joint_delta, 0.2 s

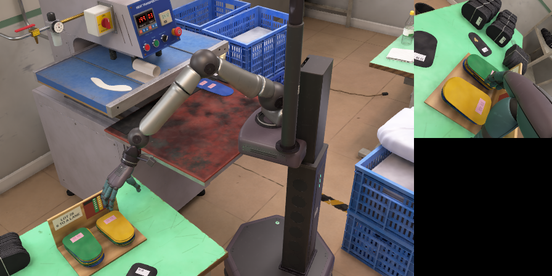R joints -51 53 1 76 36 19 -51, 422 546 154, 0 -1 -100, 31 95 -1, 96, tips 15 -18 120, 21 111 121, 4 112 122, -13 113 119, -28 110 98. Torso joints 722. Base. Camera -477 1481 1296, 41 -71 -58, -88 -47 -5

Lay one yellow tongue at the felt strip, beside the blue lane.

R510541521486507467487500t500500500i500500501m500500500r500500500l500500500 B500500500
